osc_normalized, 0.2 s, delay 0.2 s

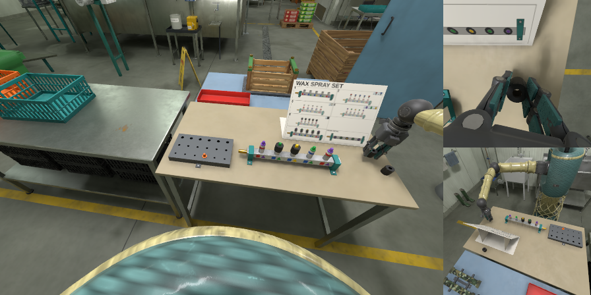R 740 -612 21, 1 1 -100, -28 -96 -1, 31. Base. Camera 129 9 618, 66 10 -74, 15 -99 0

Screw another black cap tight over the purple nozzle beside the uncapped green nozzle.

[-0.075, 0.224, 0.136, 0.007, 0.008, 0.065, 0.65, 0.000, 0.000, 0.000]
